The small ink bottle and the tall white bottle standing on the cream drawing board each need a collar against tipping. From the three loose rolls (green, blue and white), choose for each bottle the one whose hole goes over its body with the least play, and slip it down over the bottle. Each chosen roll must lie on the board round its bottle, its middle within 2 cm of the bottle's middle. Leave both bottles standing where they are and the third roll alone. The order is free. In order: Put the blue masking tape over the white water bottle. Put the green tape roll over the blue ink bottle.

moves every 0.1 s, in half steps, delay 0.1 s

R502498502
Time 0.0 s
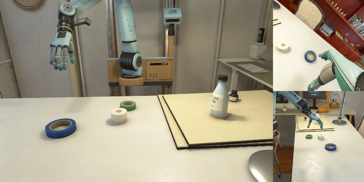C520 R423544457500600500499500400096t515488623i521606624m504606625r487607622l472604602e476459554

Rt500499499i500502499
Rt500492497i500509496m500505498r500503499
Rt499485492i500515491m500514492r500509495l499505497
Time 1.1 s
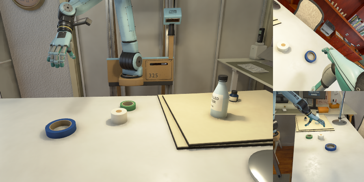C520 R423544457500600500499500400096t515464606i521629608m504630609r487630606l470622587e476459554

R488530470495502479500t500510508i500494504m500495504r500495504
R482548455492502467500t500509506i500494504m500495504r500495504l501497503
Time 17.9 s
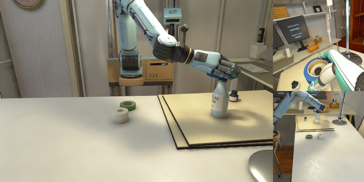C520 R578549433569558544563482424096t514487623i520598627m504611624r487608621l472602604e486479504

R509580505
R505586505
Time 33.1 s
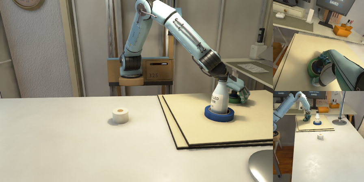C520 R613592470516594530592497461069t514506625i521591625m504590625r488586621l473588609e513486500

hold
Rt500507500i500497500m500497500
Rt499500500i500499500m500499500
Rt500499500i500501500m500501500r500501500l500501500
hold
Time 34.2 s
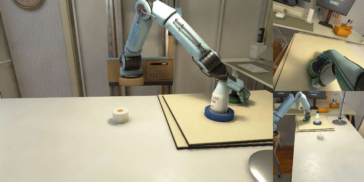C520 R613592471516594530592497461081t514500625i521596625m504596625r488593621l473591609e513487500

R498488502t501496500i500502500m500502500r500504500l499506497
R498472502t500494500i500504500m500505500r500506500l499507497
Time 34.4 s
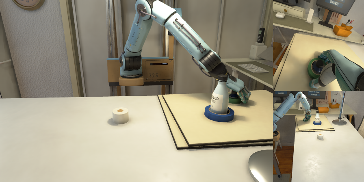C520 R613592471516594530592497461083t515498624i521596625m504596625r488596621l473594607e513487500

R498448500t500495500i500504500e503472537
R498424500e503462551
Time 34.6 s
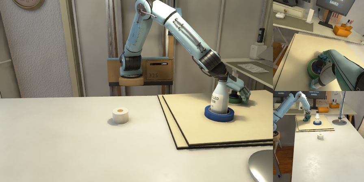C520 R613591470516594530592497461089t515495625i521599625m504599625r488599621l473598605e513486500

R490404497i500501500e496454560
R478394495e486450563
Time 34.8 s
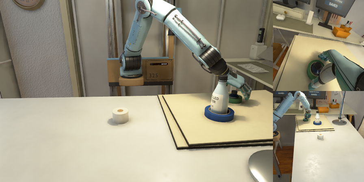C520 R613586470516594530592496461094t515492624i521601625m504601625r488602621l472601604e513483504

R463394491e474452559
R451400489e466456556
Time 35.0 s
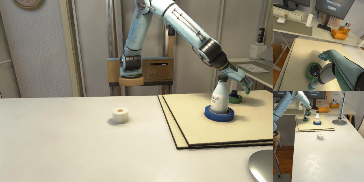C520 R612578470516594530592496461094t515492624i521601625m504601625r488602621l472601604e512479509

R447416489e466462546
R455434492e473472537
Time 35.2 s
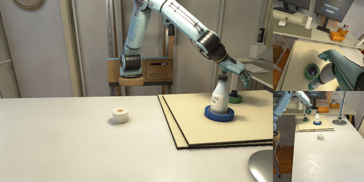C520 R608570469516594530592496461094t515492624i521601625m504601625r488602621l472601604e510476513

R468456496
hold
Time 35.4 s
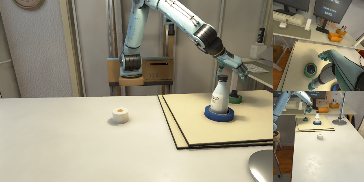C520 R604564468516594530592496461094t515492624i521601625m504601625r488602621l472601604e507473517

hold
hold
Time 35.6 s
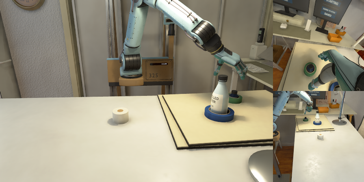C520 R602562468516594530592496461094t515492624i521601625m504601625r488602621l472601604e506472518

hold
hold
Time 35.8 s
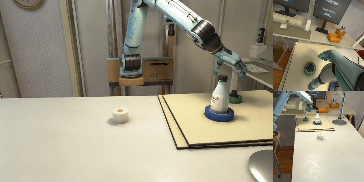C520 R602561468516594530592497461094t515492624i521601625m504601625r488602621l472601604e506472519

hold
hold
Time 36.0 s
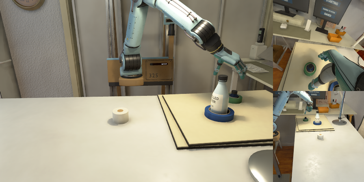C520 R602561467516594530592497461094t515492624i521601625m504601625r488602621l472601604e506472519

hold
hold
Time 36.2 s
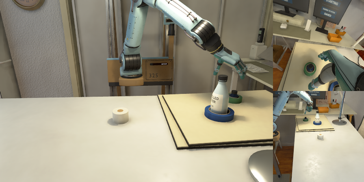C520 R602561467516594530592497461094t515492624i521601625m504601625r488602621l472601604e506472519

hold
hold
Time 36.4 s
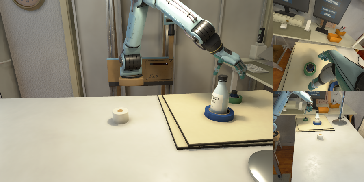C520 R602561467516594530592497461094t515492624i521601625m504601625r488602621l472601604e506472518

done
